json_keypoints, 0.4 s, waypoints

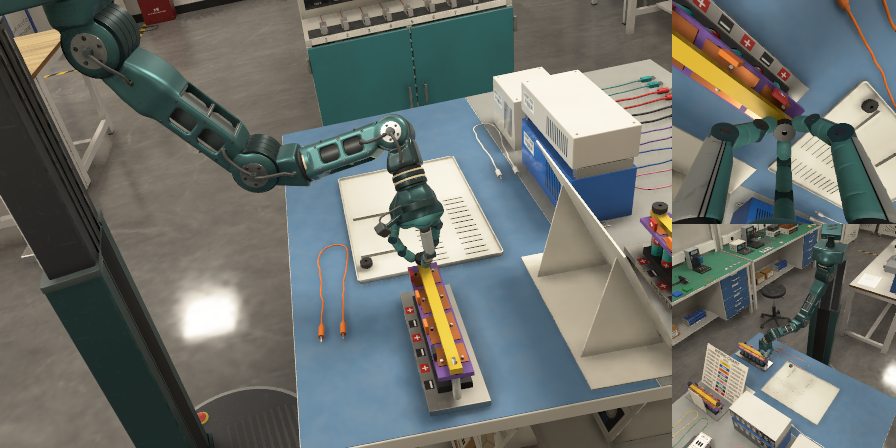R 516 -244 120, 0 1 -100, 5 100 1, 22, tips 0 -19 152, 17 10 152, -17 10 152. Base. Camera 202 -1139 880, 15 81 -57, 94 -29 -18
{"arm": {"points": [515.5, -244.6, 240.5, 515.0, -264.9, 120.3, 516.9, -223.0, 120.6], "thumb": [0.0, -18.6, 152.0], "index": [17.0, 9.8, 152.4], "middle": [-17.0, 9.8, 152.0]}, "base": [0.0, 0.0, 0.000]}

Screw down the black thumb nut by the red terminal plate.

{"arm": {"points": [515.5, -243.8, 241.3, 506.6, -252.7, 121.2, 526.2, -234.6, 121.4], "thumb": [0.0, -11.6, 148.5], "index": [6.9, 4.3, 146.9], "middle": [-7.2, 4.6, 146.8]}}
